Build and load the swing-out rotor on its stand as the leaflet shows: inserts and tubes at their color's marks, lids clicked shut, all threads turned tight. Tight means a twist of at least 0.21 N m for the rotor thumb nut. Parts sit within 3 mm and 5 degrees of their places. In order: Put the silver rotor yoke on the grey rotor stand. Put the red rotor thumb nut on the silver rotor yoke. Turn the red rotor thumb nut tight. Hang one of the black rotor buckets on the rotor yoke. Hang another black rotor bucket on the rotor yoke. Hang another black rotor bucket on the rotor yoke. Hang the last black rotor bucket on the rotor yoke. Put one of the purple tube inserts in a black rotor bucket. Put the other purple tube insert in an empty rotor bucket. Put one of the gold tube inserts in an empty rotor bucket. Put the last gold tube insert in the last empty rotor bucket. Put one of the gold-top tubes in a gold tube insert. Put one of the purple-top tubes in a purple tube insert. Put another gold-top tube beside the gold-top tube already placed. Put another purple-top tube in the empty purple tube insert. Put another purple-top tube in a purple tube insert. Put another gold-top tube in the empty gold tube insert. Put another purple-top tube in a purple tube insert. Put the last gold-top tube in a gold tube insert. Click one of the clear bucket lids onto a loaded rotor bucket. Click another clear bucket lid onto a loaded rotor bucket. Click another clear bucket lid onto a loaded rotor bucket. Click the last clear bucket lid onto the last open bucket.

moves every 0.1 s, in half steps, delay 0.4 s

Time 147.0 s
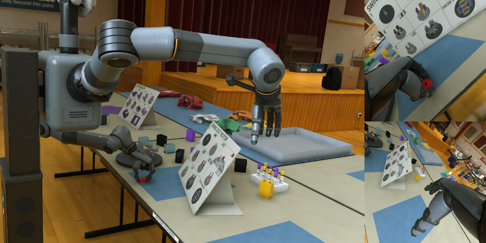C513 R562558485500600500544500590096t517487622i529606623m506607625r482607621e467503451 L470650611500600500405500467024t517475624i525435626m506434626r487460567e359602626

L500494500t503470489i499514495m500514494r500500497
L500482500t503472490r500500497
L499468510500494500500i499515495m500515494r500500497
L493454532500486500500t504471489r500500497
L490446557500476500500e493496509
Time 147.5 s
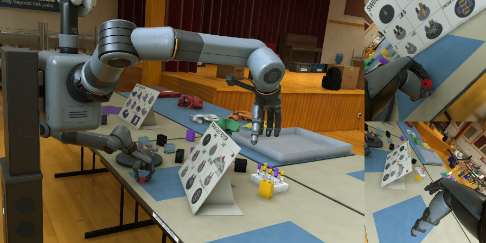C513 R562558485500600500544500590096t517487622i529606623m506607625r482607621e467503451 L470650611500600500405500467022t517473623i525435624m506434624r487460564e359602626

L486442585500462500500t504468487i499517494m500517493r500500497
L481442605501450502500t505464484i498519493m500518492
L480446610501442502500t505462482i498520492m500520491r500499498
L479452613501438502500
L480456615501438502500r500499499e531510498
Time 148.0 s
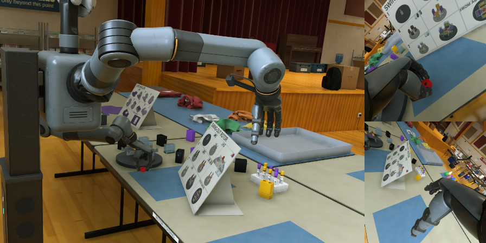C513 R562558485500600500544500590096t517487622i529606623m506607625r482607621e467503451 L468637623500600500413500450022t517473623i525435624m506434624r487460560e358602627

L481462616501440502500r500499499e539508507
L481472616501444502500e541506510
L480482607503454501500e536504513
L484494589503466501500e525502515
L487504568501476502500e517500513
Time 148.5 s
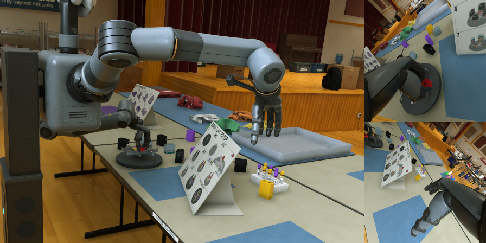C513 R562558485500600500544500590096t517487622i529606623m506607625r482607621e467503451 L462624654500600500453500412021t517472623i525435624m506434624r487458557e365604625

L492508545500486500500
L496508524502492499500
L497504511
hold
hold
